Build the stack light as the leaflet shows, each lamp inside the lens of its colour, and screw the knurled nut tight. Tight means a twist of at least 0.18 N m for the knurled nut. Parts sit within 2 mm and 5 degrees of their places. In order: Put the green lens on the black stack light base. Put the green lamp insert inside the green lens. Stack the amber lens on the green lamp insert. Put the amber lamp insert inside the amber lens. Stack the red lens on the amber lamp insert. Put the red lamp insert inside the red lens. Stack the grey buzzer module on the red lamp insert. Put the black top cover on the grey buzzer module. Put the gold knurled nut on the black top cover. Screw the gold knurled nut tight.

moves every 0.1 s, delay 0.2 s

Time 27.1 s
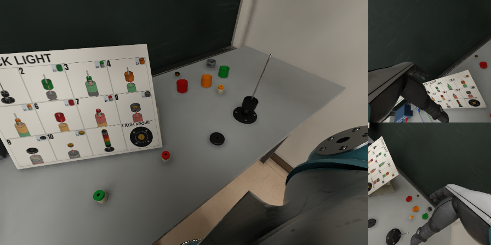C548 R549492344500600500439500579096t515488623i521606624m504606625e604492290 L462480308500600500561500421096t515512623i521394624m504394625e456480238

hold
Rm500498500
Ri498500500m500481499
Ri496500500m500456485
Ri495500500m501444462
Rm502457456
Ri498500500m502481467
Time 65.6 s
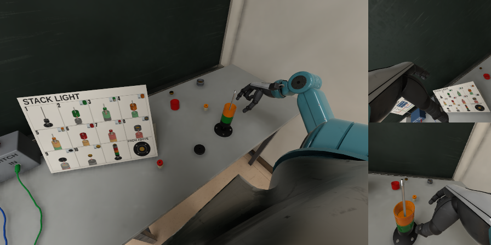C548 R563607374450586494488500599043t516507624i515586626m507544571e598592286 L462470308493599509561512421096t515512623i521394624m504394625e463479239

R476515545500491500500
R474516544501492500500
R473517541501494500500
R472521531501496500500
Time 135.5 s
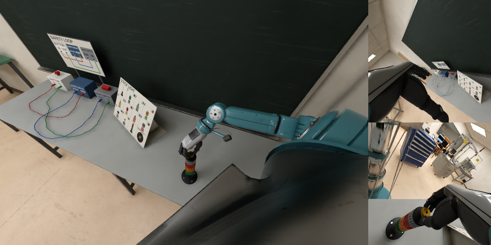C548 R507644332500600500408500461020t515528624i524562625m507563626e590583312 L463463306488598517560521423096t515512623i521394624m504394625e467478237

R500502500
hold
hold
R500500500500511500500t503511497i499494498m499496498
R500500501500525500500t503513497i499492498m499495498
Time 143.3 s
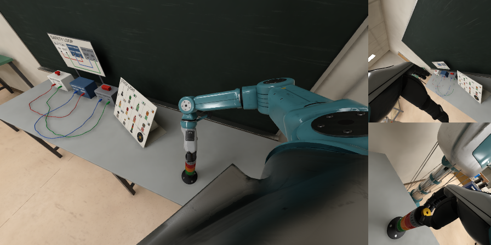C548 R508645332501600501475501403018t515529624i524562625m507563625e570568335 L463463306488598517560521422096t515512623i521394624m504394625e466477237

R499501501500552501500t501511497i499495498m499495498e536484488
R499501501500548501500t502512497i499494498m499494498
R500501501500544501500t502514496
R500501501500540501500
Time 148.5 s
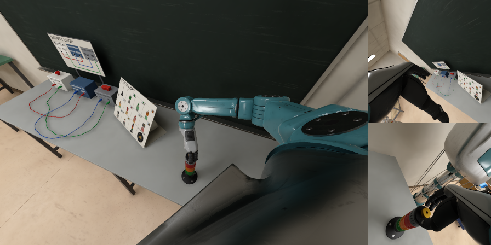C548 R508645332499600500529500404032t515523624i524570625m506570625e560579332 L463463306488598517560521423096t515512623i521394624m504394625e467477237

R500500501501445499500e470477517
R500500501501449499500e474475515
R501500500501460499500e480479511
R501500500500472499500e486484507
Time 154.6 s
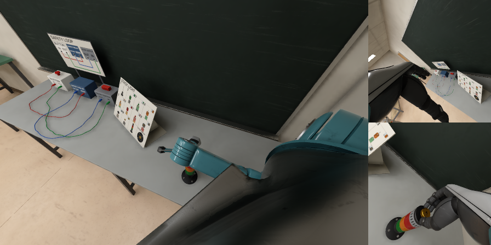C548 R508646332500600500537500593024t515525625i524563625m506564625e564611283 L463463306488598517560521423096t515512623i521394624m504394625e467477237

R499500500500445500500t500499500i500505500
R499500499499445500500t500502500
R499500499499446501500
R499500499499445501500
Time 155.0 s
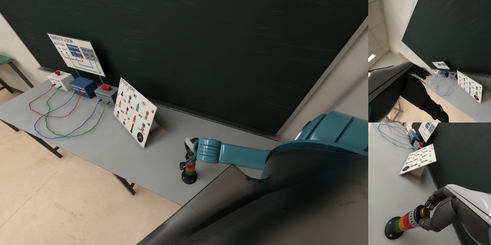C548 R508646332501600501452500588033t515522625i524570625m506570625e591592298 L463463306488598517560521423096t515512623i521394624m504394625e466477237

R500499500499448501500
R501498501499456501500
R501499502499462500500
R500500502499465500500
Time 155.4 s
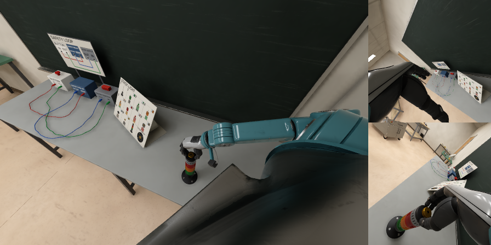C548 R508646331501600501406500533032t515523625i524570625m506570625e597571315 L463463306488598517560521423096t515512623i521394624m504394625e467477237

R500499502499466500500
R500499501499467500500
R499499501499465500500
R499500500499458501500
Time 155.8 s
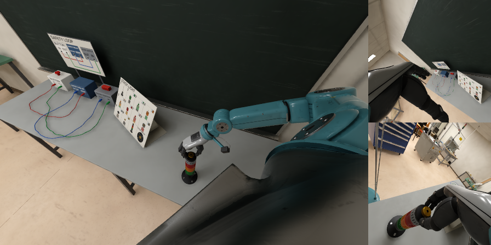C548 R508646332501600501401501483032t515523625i524570625m506570625e593566322 L463463306488598517560521423096t515512623i521394624m504394625e467477237

R499500499500451501500
R499499499500447500500
R499499500500445499500
R500500501500445499500
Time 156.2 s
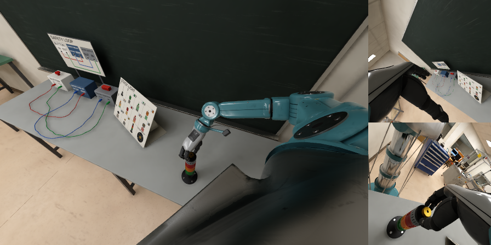C548 R508646332500600501434500425032t515523625i524570625m506570625e582573326 L463463306488598517560521423096t515512623i521394624m504394625e466477237

R500500500500446499500e456508515
R500500500500446499500
R500500501501446499500e460500511
R500501501501446499500
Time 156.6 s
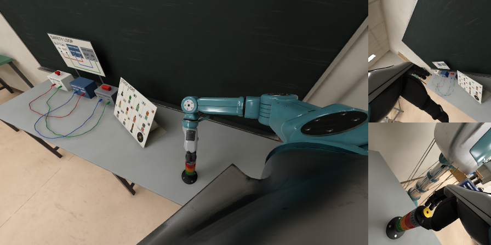C548 R508646332499600500498500400032t515523625i524570625m506570625e569577331 L463463306488598517560521423096t515512623i521394624m504394625e467477237

R500500501501445499500e468495508
R499500500501445499500e470484512
R500500500501447499500e473477514
R500500501501456499500e479478511
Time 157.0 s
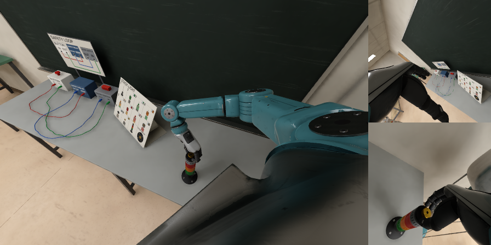C548 R508646332499600500577500436032t515523625i524570625m506570625e551574336 L463463306488598517560521423096t515512623i521394624m504394625e467477237

R500500501500468500500e484481508
R500500500500482500500
hold
hold
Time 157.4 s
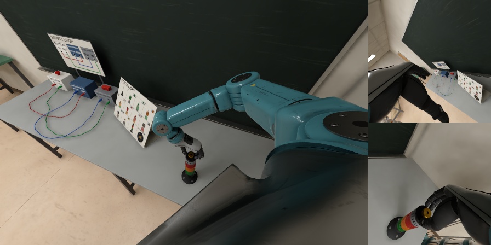C548 R508646332500600500598500481032t515523625i524570625m506570625e544567340 L463463306488598517560521423096t515512623i521394624m504394625e467477237

hold
R500500500500501500500t500506500i500496500m500495500
hold
R500500500500501500500t500506500i500496500m500495500
R500500500500502500500t500501500i500496500m500495500
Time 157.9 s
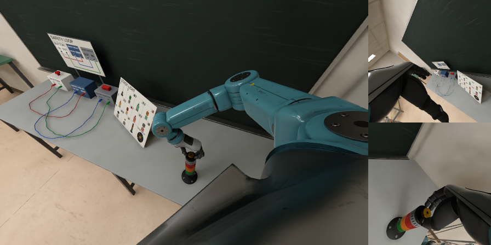C548 R508646332500600500598500481025t515527625i524567625m506567625e544567340 L463463306488598517560521423096t515512623i521394624m504394625e467477237

Ri500496500m500495500
R501501500500501500500i500496500m500500499
R500501500500501500500i500496500m500500499
R500500500500503500500i500495500
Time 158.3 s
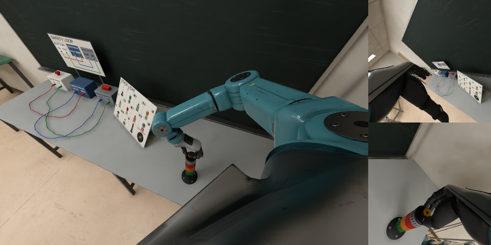C548 R508646332500600500598500479022t515527625i524564625m507564626e544567340 L463463306488598517560521423096t515512623i521394624m504394625e467477237

R500500500500510500500t501506499i500499500m500497500
R501500500500520500500t501511498i499498499m500495499
R501500500500534500500t501512497i499497498m500494498
R501500499500547500500t501512497i499496498m500494498e517501499
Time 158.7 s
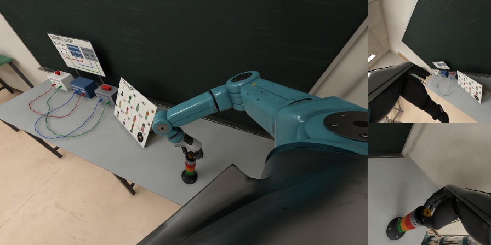C548 R508646332500600500593500464020t515528625i524562626m507564625e546567340 L463463306488598517560521423096t515512623i521394624m504394625e467477237

R500500499500553501500
R500500499500554501500t501512497i499496499m499493498
R500500499500554500500t501513497i499495499
R499500500500553500500t501514496m499492497e536496495
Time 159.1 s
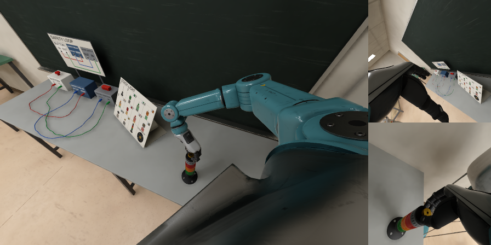C548 R508646332500600501554501416019t515529625i524562625m507564625e552568339 L463463306488598517560521423096t515512623i521394624m504394625e467477237

R499500500500553501500
R499500500500554501500t501515496i499494498
R499500501500554501500t501514496
R499500501500553501500e538486488
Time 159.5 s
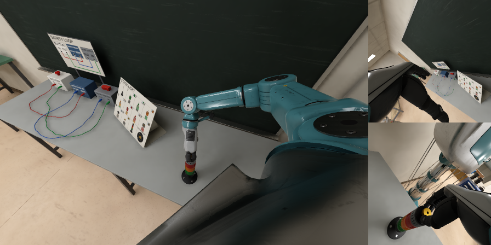C548 R508646332500600501477501403018t515529625i524562625m506563625e567567337 L463463306488598517560521423096t515512623i521394624m504394625e467477237

R499500502500552500500
R499501502501550500500
R499500502501542501500
R500500502501534501500
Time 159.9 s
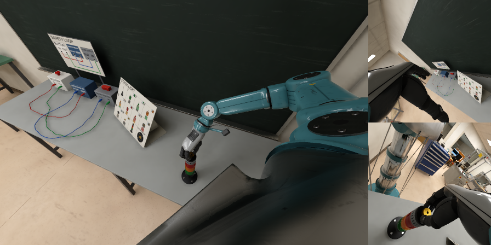C548 R508646332501600500415501447018t516530625i524562625m506563625e583562332 L463463306488598517560521423096t515512623i521394624m504394625e467477237

R500501502500529501500
R500500502500528500500t499513496e511504490
R500500502501529500500
R500501502501530500500e511515485
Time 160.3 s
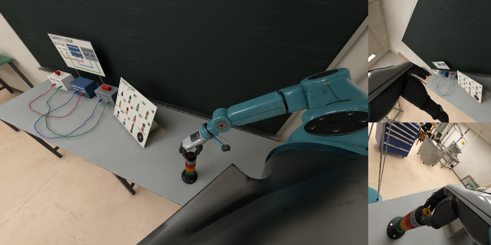C548 R508646332500600500400500499018t516529625i524562625m506563625e592559327 L463463306488598517560521423096t515512623i521394624m504394625e467477237

R500500502500531500500
R500501502500536500500
R500501503501546500500
R501500503501553500500
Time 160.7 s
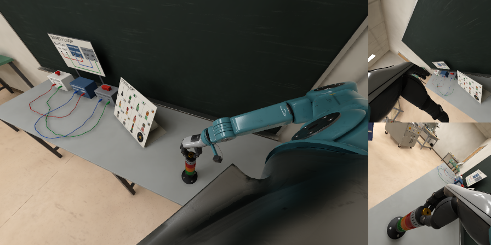C548 R507646332501600499410501544018t516529624i524561625m506563625e595566321 L463463306488598517560521423096t515512623i521394624m504394625e467477237

R501500503501555500500
R501500503501554500500
R502500503501554500500t498515496
R502500502501554499500e457547479
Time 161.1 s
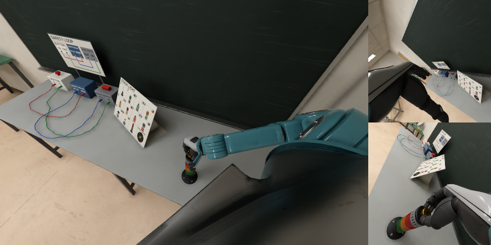C548 R507646332500600500458500591018t516528625i524561625m506562625e591579315 L463463306488598517560521423096t515512623i521394624m504394625e467477237

R501500501500554499500
R501500501500546499500
R497499501501530500500t502516496i499496499m500495498e464530467
R499499501501519500500e466533443
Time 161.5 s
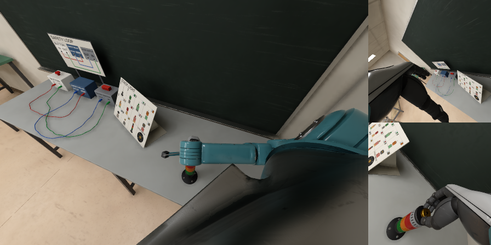C548 R508646332499600500535500594018t512528625i524560625m506561625e575599305 L463463306488598517560521423096t515512623i521394624m504394625e467477237

R502500500500514499500e469526445
R502501500500509498500t506516496
R501501501500503499500t504514497m500495498
Rt503515496i499495498
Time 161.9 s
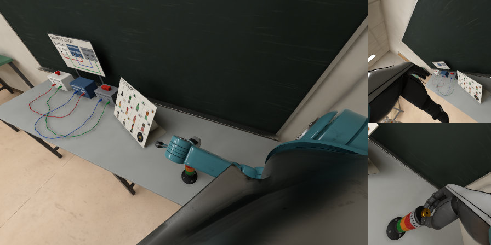C548 R508646332500600500561500579018t513528625i524561625m506561625e559612285 L463463306488598517560521423096t515512623i521394624m504394625e467477238

R501500501
Rt502512497i499497499m500496499
Rt500504499i500499500m500499500e499501496
R500500501500496500500t499500500i500501500m500501500e499502492
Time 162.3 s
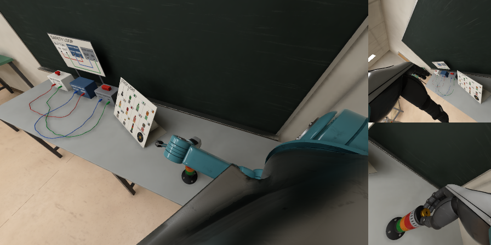C548 R508646332500600500562500579018t514527625i524561625m507561625e559612285 L463463306488598517560521423096t515512623i521394624m504394625e467477237

R500500500500487500500t500499500i500501500m500502500e508500492
R499500500500476500500t500499500i500502500m500503500
R499501500500462500500t499498500i500503500m500503500
R498500500500451500500t500496499i500506500m500506500e557476521
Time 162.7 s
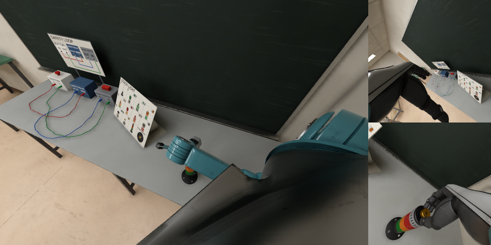C548 R508646332500600500548500588023t514525625i524562625m507562625e563612282 L463463306488598517560521423096t515512623i521394624m504394625e467477237

R498500499500445500500i500507500m500506500
R498500499499443500500t501499499m500505500
R498500498499443501500t501501500
R498500498499444501500e541441546
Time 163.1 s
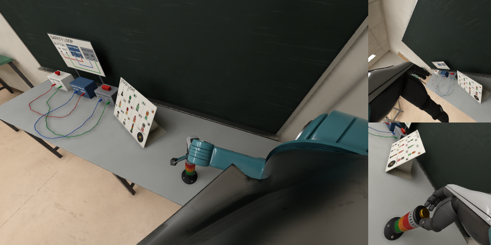C548 R508646333501600501486499599032t514521624i524568625m507568625e580604289 L463463306488598517560521423096t515512623i521394624m504394625e466477237

R499500497499444501500m500501500
R500500497498445500500
R500499498498453500500
R501499500499461501500
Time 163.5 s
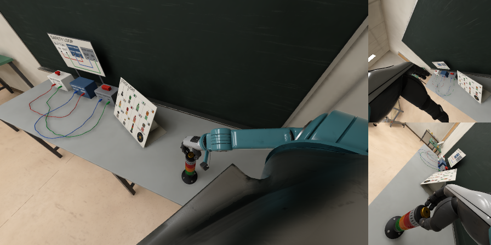C548 R508646332501600501419500558032t515523624i524570625m507570625e597581307 L463463306488598517560521423096t515512623i521394624m504394625e466477237

R501500500499465501500
R501499501499466501500
R501499501499466500500
R500499500499466500500
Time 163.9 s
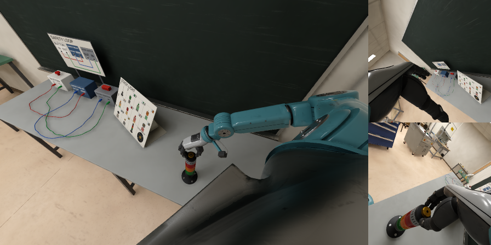C548 R508646332501600501400501505032t515523624i524570625m507570625e596567319 L463463306488598517560521423096t515512623i521394624m504394625e467477237

R499500499499461500500
R499500500500452500500
R499499500500447500500
R499499500499446500500
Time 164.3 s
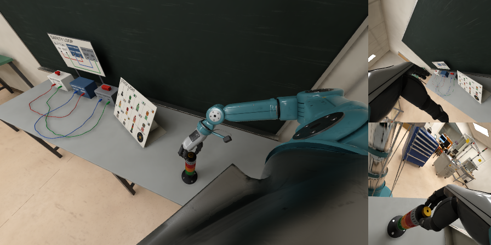C548 R508646332501600501412501452032t515523624i524570625m507570625e590568324 L463463306488598517560521423096t515512623i521394624m504394625e467477237

R500500500499445500500
R500500500500445499500
R500500500501445499500e457503514
R501501501501446499500
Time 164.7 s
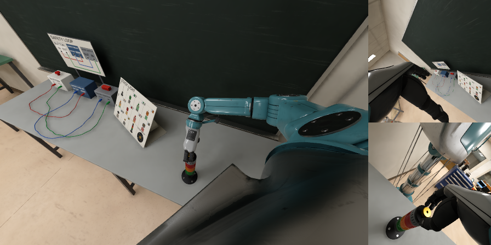C548 R508646332499600499474499404032t515523624i524570625m507570625e574576329 L463463306488598517560521423096t515512623i521394624m504394625e467477237

R501501501501446499500
R500501500501445499500e468498507
R500500500502445499500e470486512
R500500501502446499500e473477514
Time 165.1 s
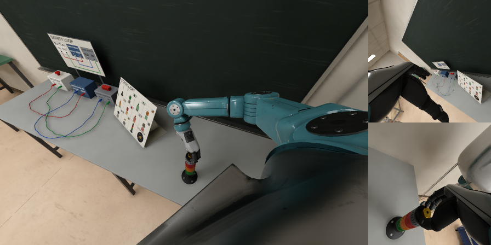C548 R508646332499600499551500414032t515523624i524570625m507570625e558578334 L463463306488598517560521423096t515512623i521394624m504394625e467477237

R500500501501453499500e477476512
R500500501500464499500e482480509
R501500501500478500500
R501500500500491500500e496493503
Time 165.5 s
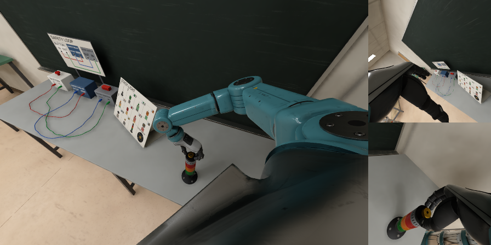C548 R508646332500600501595500470032t515523624i524570625m507570625e547570339 L463463306488598517560521423096t515512623i521394624m504394625e467477237

hold
hold
Rt500501500i500501500
Rt500506500i500496500m500496500
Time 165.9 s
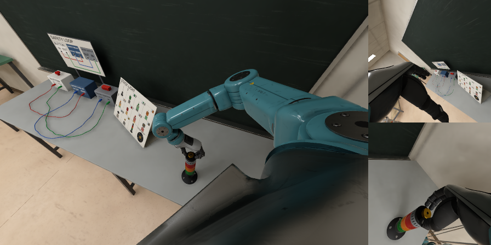C548 R508646332500600500599500483032t515523624i524570625m507570625e544566340 L463463306488598517560521423096t515512623i521394624m504394625e467477237

R500500500500501500500
Rt500505500m500496500
R500500500500501500500t501500500i500496500m500496500
R500500500500501500500t500499500m500496501
R500500500500501500500i500496500m500496500
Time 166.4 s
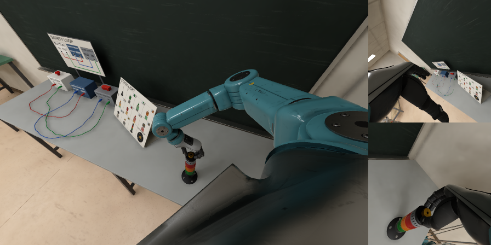C548 R508646332500600500598500482024t515527625i524566625m507567625e544566340 L463463306488598517560521423096t515512623i521394624m504394625e467477237

R500500500500502500500i500496500m499500500
R500500500500503500500m500501500
R500500500500510500500t500501500i500496501m500501500
R500500499500520500500t500505499i499500500m500498499
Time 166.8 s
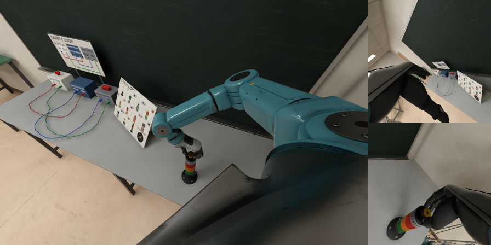C548 R508646332500600501598500480022t515526625i524562625m506564626e544566340 L463463306488598517560521423096t515512623i521394624m504394625e466477237

R500500499500535500500t501509498i499498499m500496499
R500500499500547501500t501507499
R500500499500553501500t501507499i499497499m500496499
R500500499500554500500t501508498i499496498e528500498
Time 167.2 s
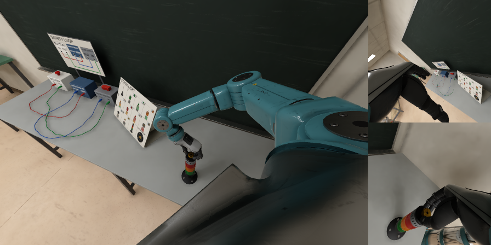C548 R508646332500600501588500452020t515527624i524562626m506564625e546567340 L463463306488598517560521423096t515512623i521394624m504394625e467477237

R499500499500554500500t501510497i499495498m500495498
R499500499500554501500t501511497
R499500500500554501500t500509498i499496499
R499500500500554501500e541491491
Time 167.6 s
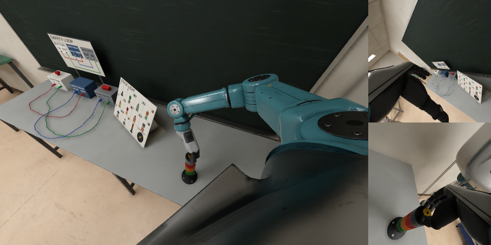C548 R508646332501600501528501404019t515528624i524562625m506563625e558568338 L463463306488598517560521422096t515512623i521394624m504394625e466477237

R499500500500554501500
R499500501500554501500
R499500501500553501500t500510497
R499500502500550501500t500512497i499495499m499494498
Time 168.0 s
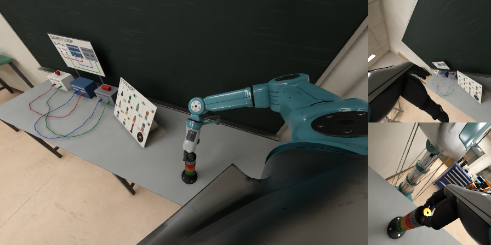C548 R508646332501600501442501419019t515528624i524562625m507563625e579564333 L463463306488598517560521423096t515512623i521394624m504394625e466477237

R499500502500543501500t500513497
R499500502500535501500t500512497i499494498
R499500501500530500500i499493498
R499500501500528500500
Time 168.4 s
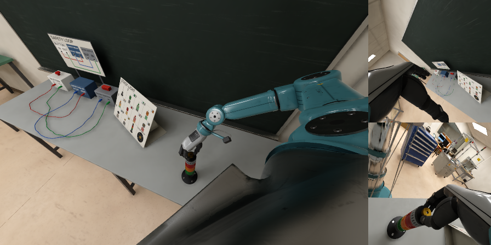C548 R508646332501600500405501468019t515529624i524562625m506563625e588560329 L463463306488598517560521423096t515512623i521394624m504394625e466477237

R499500501500529500500e512510487
R500500502500531501500t500510498i499495499m500495498
R500500502501532500500t500508498i499497499m500496498
R500501502501537500500t500509498m500495498
